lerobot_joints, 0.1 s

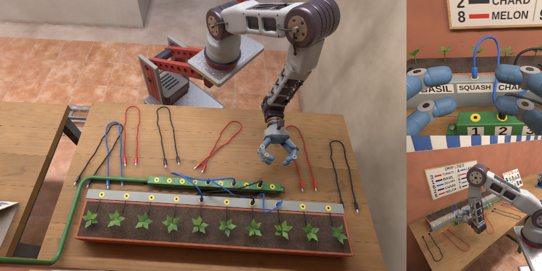R joints 14 54 132 36 -94 94, 780 -279 141, 65 -76 -2, -76 -65 0, 40, tips 18 -28 131, 18 28 131, -18 29 130, -18 -28 131. Torso joints 450. Base. Camera 810 -717 939, -33 36 -87, 72 69 1
{"j1.pos": 14.0, "j2.pos": 54.1, "j3.pos": 132.4, "j4.pos": 35.6, "j5.pos": -94.0, "j6.pos": 94.0, "grip.pos": 32, "thumb_x.pos": 18.1, "thumb_y.pos": -28.4, "thumb_z.pos": 130.6, "index_x.pos": 18.4, "index_y.pos": 27.8, "index_z.pos": 130.7, "middle_x.pos": -18.4, "middle_y.pos": 29.2, "middle_z.pos": 130.2, "ring_x.pos": -18.4, "ring_y.pos": -27.5, "ring_z.pos": 130.6, "t1.pos": 449.7, "forward.pos": 0.0, "left.pos": 0.0, "turn_left.pos": 0.0}

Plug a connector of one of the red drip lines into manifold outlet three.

{"j1.pos": 12.6, "j2.pos": 46.2, "j3.pos": 136.8, "j4.pos": 33.4, "j5.pos": -82.1, "j6.pos": 79.8, "grip.pos": 32, "thumb_x.pos": 18.1, "thumb_y.pos": -28.1, "thumb_z.pos": 131.1, "index_x.pos": 18.4, "index_y.pos": 27.6, "index_z.pos": 130.6, "middle_x.pos": -18.4, "middle_y.pos": 28.4, "middle_z.pos": 130.4, "ring_x.pos": -18.4, "ring_y.pos": -27.5, "ring_z.pos": 130.5, "t1.pos": 449.7, "forward.pos": 0.0, "left.pos": 0.0, "turn_left.pos": 0.0}
